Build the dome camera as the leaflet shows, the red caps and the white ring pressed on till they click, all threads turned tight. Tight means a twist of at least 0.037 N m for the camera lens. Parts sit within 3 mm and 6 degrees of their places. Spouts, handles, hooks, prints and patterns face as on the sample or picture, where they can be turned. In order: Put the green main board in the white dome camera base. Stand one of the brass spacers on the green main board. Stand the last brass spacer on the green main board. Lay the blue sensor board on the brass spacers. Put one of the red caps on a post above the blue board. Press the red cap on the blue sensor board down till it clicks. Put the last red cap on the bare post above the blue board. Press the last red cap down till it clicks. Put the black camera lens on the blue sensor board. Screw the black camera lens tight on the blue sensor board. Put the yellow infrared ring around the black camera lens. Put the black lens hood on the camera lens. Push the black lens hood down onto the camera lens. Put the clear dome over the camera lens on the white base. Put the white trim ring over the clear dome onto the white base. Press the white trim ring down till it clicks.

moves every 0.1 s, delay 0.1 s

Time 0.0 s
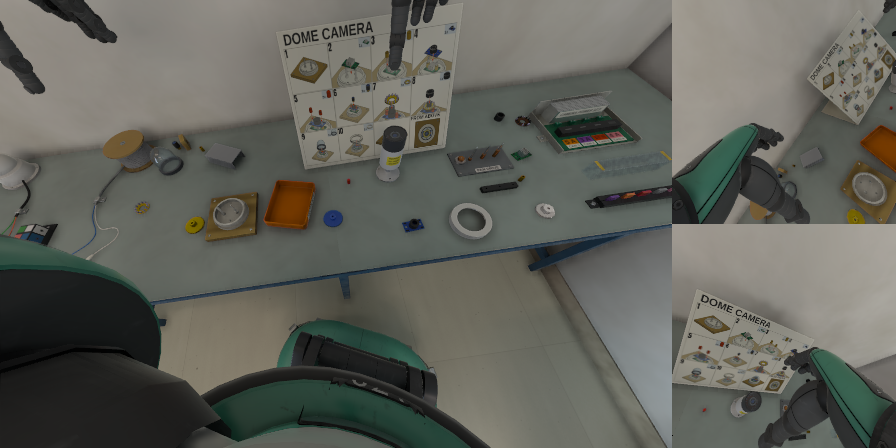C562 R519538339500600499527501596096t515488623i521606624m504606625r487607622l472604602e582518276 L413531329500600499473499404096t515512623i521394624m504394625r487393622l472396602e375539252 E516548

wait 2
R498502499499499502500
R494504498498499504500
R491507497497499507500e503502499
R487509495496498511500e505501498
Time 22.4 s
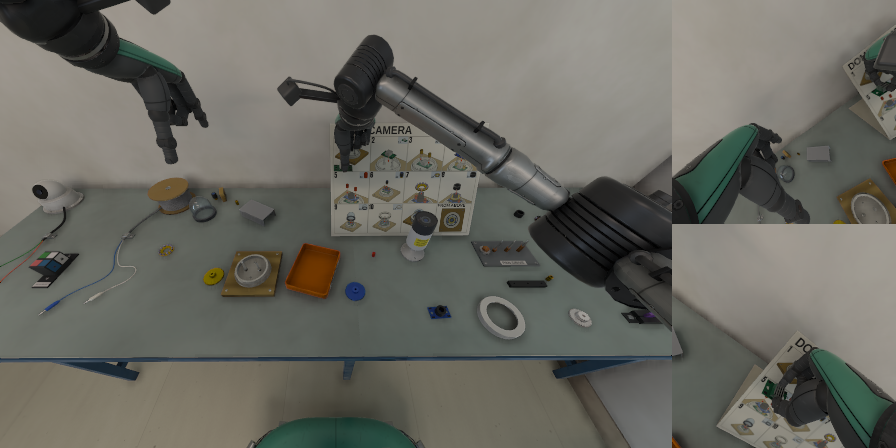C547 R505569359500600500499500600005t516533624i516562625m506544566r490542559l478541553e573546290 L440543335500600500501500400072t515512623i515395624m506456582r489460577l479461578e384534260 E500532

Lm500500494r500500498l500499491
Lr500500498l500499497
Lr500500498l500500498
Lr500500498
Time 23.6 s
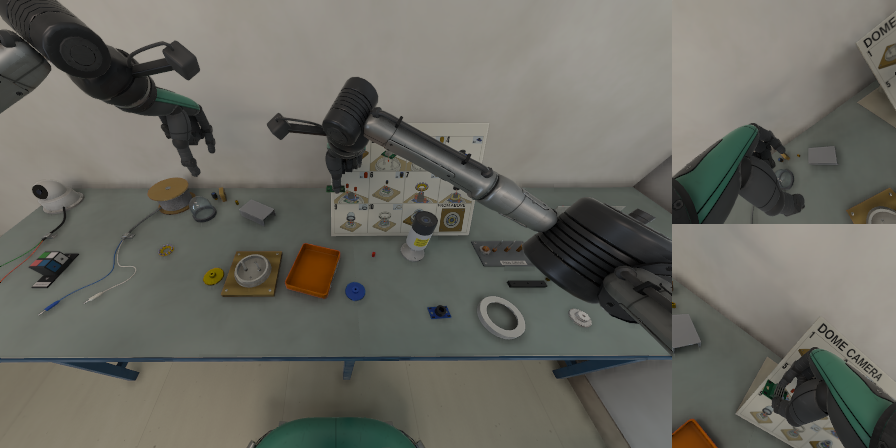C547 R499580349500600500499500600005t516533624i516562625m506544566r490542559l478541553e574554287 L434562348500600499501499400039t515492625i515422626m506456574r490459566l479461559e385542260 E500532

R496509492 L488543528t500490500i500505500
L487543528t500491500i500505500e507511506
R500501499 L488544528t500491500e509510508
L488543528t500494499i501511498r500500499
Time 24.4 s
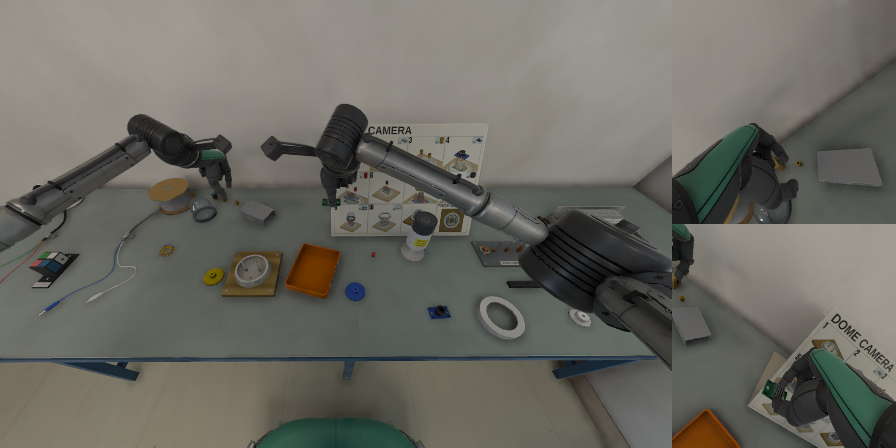C547 R498584347500600500500500600005t516533624i516562625m506544566r490542559l478541553e574555287 L424599372501600499500499400016t515476624i516434625m506456574r490460566l479461559e395553268 E500532

L496515510r500499500
L499506504
L500501501
hold
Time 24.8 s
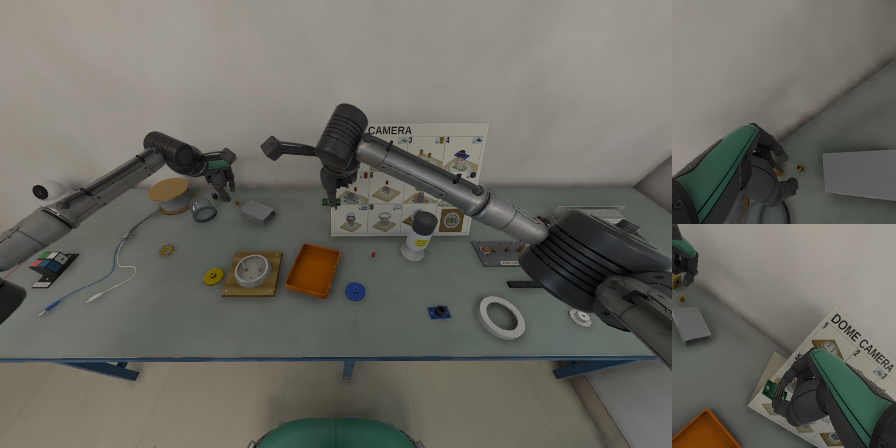C547 R498584347500600500500500600005t516533624i516562625m506544566r490542559l478541553e574555287 L422605376501600500500500400015t515474624i515432626m506456574r490460566l479461559e397554270 E500532

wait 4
L500500500
L500502501
L501504502
L502504502
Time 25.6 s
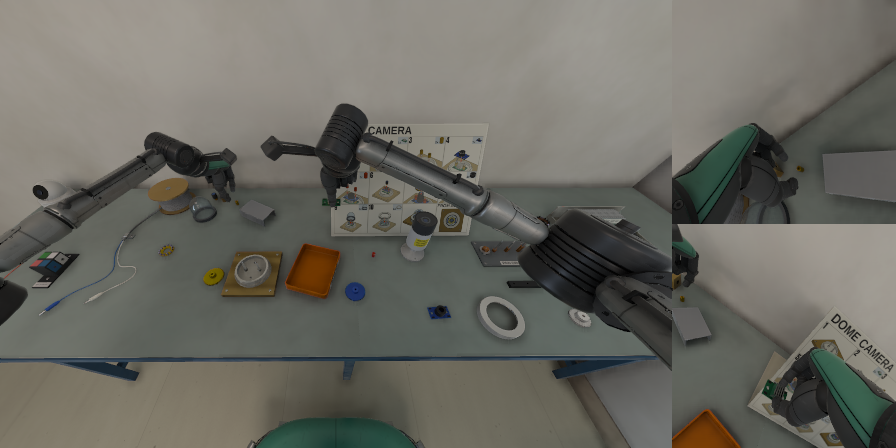C547 R498584347500600500500500600005t516533624i516562625m506544566r490542559l478541553e574555287 L422605376501600500501500400015t515474624i515432626m506456574r490459566l479461559e398555271 E500532

L502504502500500501500
L501504502
L500504502
L501504501
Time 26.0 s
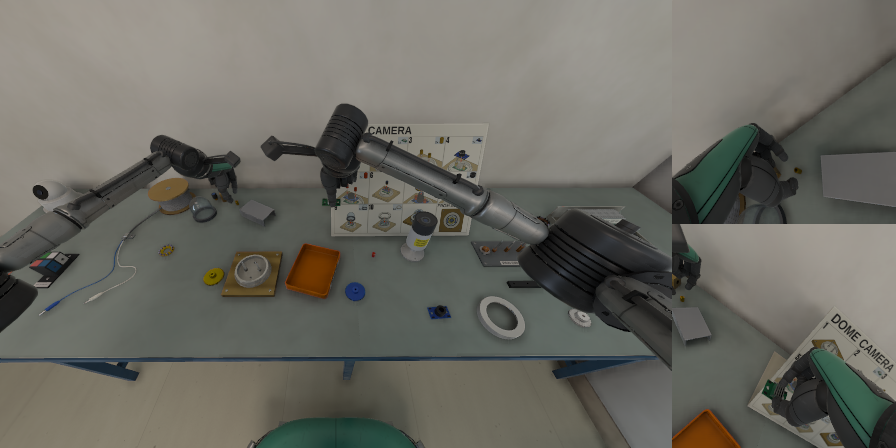C547 R498584347500600500500500600005t516533624i516562625m506544566r490542559l478541553e574555287 L423607377500600500501500400015t515474624i515432626m506456574r490459566l479461559e399555271 E500532

L501505501
L501505501500499500500
L500504501
L500504500
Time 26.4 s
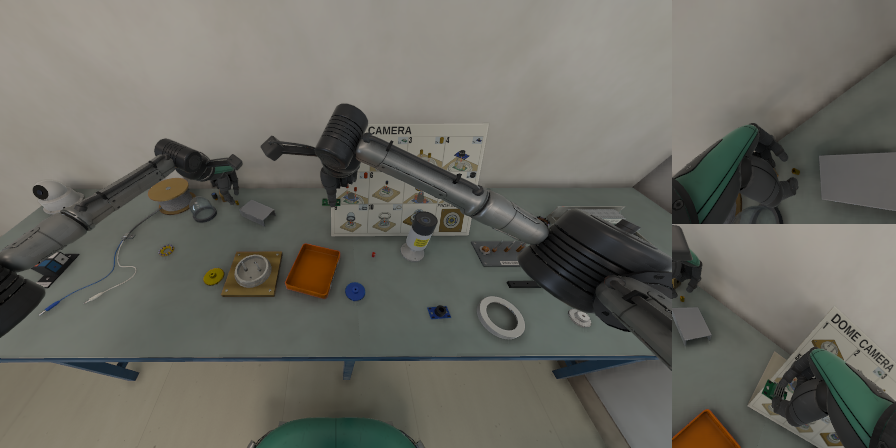C547 R498584347500600500500500600005t516533624i516562625m506544566r490542559l478541553e574555287 L423609378500600500501500400015t515474624i515432626m506456574r490459566l479461559e400556272 E500532

L500505500
L500505500
L500504500
L500504499
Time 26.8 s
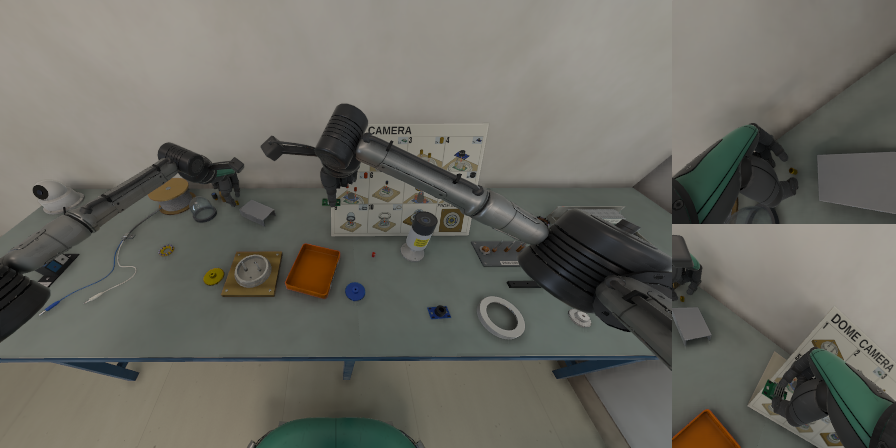C547 R498584347500600500500500600005t516533624i516562625m506544566r490542559l478541553e574555287 L423612378500600500501500400015t515474624i515432626m506456574r490459566l479461559e401557272 E500532

L500505499
L500504500
L500503500
L500503500
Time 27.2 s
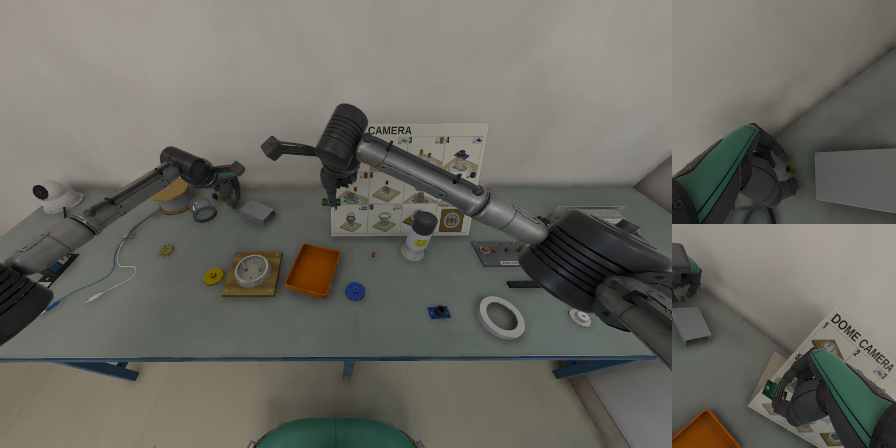C547 R498584347500600500500500600005t516533624i516562625m506544566r490542559l478541553e574555287 L423614378500600500501500400015t515474624i515432626m506456574r490459566l479461559e401558272 E500532

L500503500
L500499499
hold
hold
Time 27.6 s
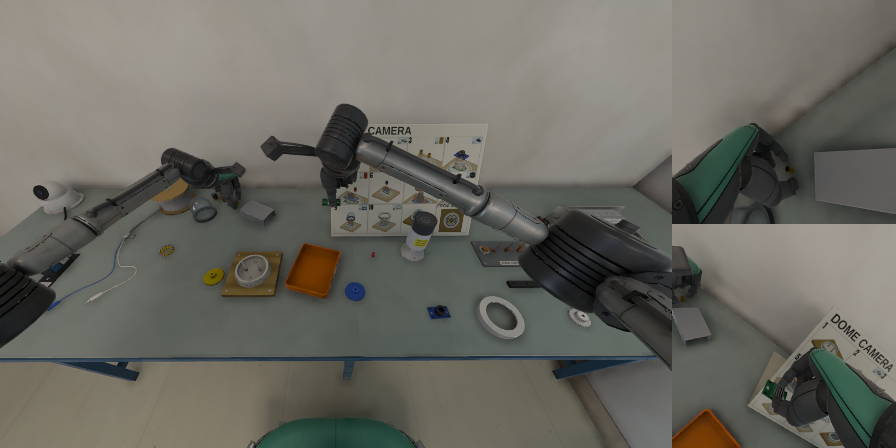C547 R498584347500600500500500600005t516533624i516562625m506544566r490542559l478541553e574555287 L423614378500600500501500400015t515474624i515432626m506456574r490459566l479461559e401558272 E500532

hold
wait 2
L501499500
L502498499500501500500
L502498499
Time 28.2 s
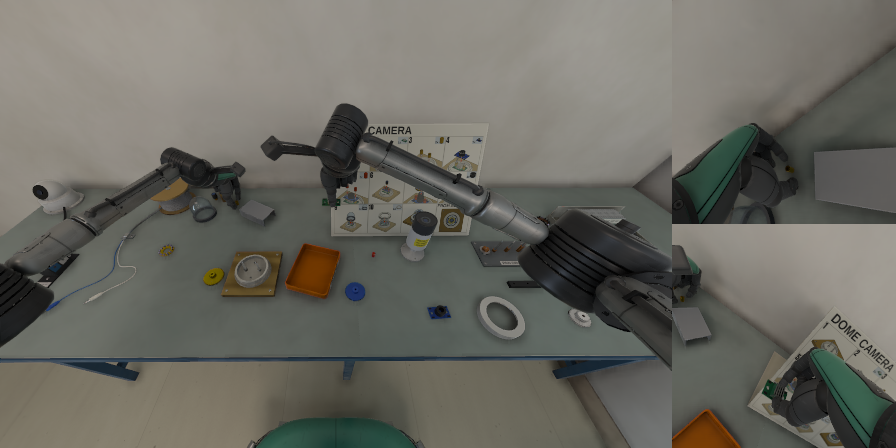C547 R498584347500600500500500600005t516533624i516562625m506544566r490542559l478541553e574555287 L423614378500600500501500400015t515474624i515432626m506456574r490459566l479461559e401558272 E500532

hold
hold
Lt499495500i500506500
hold
L500499499500499499500t500495500i500506500
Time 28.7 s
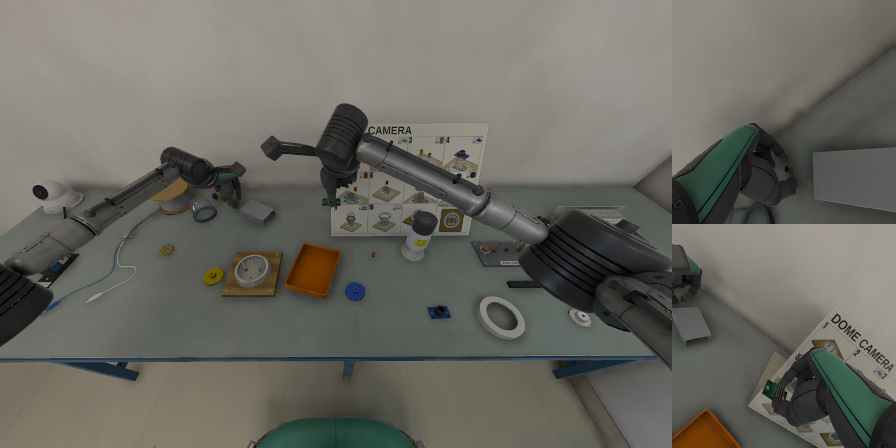C547 R498584347500600500500500600005t516533624i516562625m506544566r490542559l478541553e574555287 L424613378500600500500500400010t515471625i515436626m506456574r490459566l479461559e401558272 E500532

Lt500495500i500507500
L500500500500500500500t501495500i501506500
Lt500495500i501507500
Lt500495500i501507500
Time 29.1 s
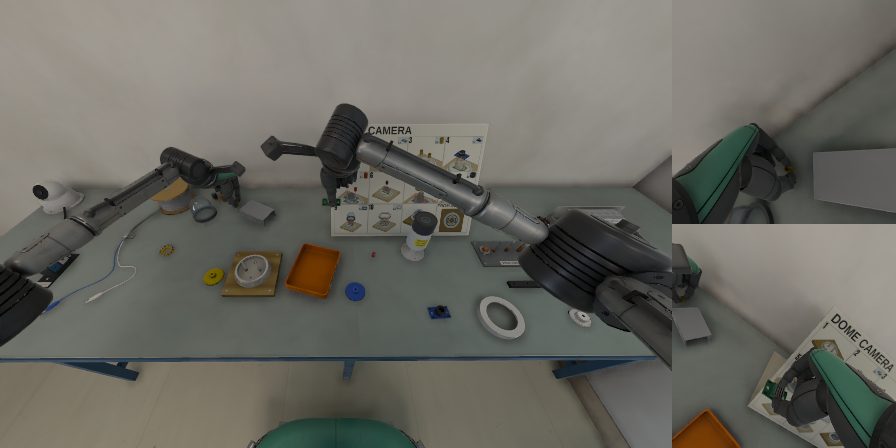C547 R498584347500600500500500600005t516533624i516562625m506544566r490542559l478541553e574555287 L424613378500600500501500400001t515466625i516443626m506456574r490459566l479461559e401558272 E500532

Lt500495500i501506499
Lt500498499i500504498r500500499
Lm500500499l500500499
Lm500500498r500500498l500500498
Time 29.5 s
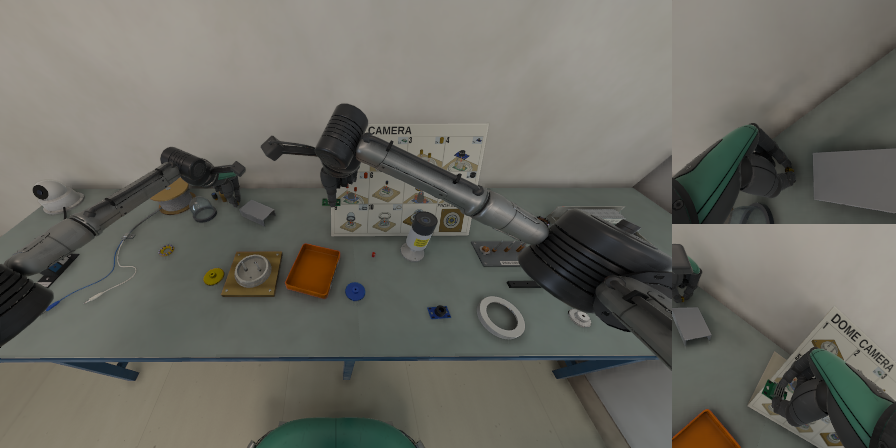C547 R498584347500600500500500600005t516533624i516562625m506544566r490542559l478541553e574555287 L424613378500600500501500400000t515466625i516445626m506456574r490460565l479461559e401558272 E500532

hold
L500498499
L500492499
L501484500
L504475499
